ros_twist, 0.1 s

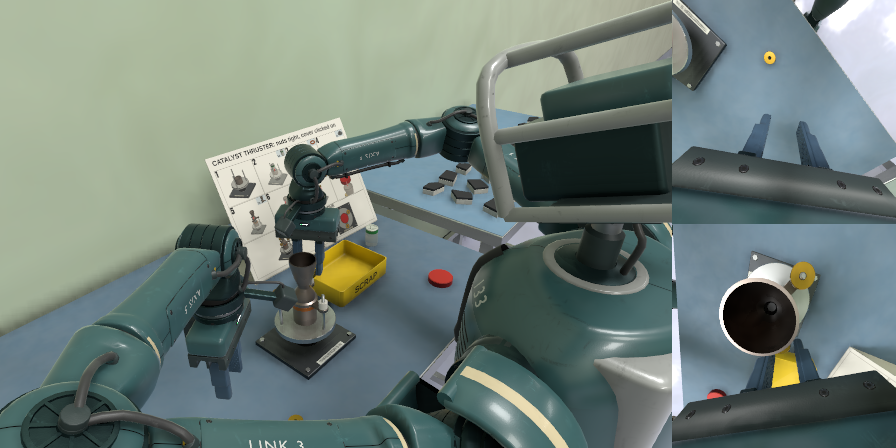R 492 -51 139, -1 1 -100, 87 50 -1, 27. L 385 231 155, 0 0 -100, -54 84 0, 37. Base. Camera -29 497 672, 55 -67 -50, -77 -64 0

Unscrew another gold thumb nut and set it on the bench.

right_twist: {linear: {x: -0.061, y: 0.041, z: 0.001}, angular: {x: 0.00, y: 0.00, z: 0.00}}
right_gripper: {position: 0.027}
left_twist: {linear: {x: 0.000, y: 0.000, z: 0.000}, angular: {x: 0.00, y: 0.00, z: 0.00}}
left_gripper: {position: 0.037}
cmd_vel: {linear: {x: 0.000, y: 0.000}, angular: {z: 0.00}}
